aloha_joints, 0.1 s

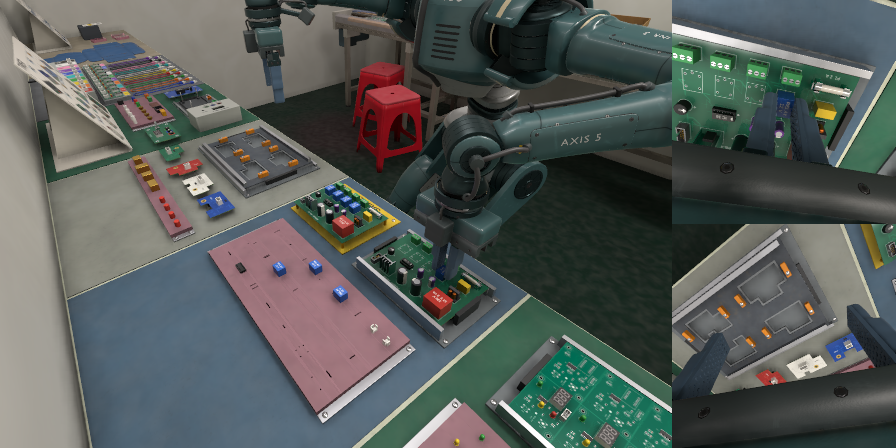R joints 98 14 -83 80 -84 101 -113, 485 -22 205, 0 0 -100, 0 100 0, 110. L joints 75 97 -88 120 85 -78 44, 310 440 42, 0 0 -100, -34 94 0, 15. Torso joints 336. Base. Camera 572 768 454, -20 -75 -63, -96 29 -4
[1.309, 1.689, -1.536, 2.092, 1.483, -1.365, 0.760, 0.13, 1.716, 0.246, -1.443, 1.398, -1.458, 1.754, -1.970, 1.00, 0.336, 0.000, 0.000, 0.000]

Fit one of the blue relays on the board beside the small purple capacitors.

[1.306, 1.688, -1.539, 2.092, 1.480, -1.360, 0.761, 0.27, 1.716, 0.246, -1.443, 1.397, -1.458, 1.754, -1.971, 1.00, 0.336, 0.000, 0.000, 0.000]
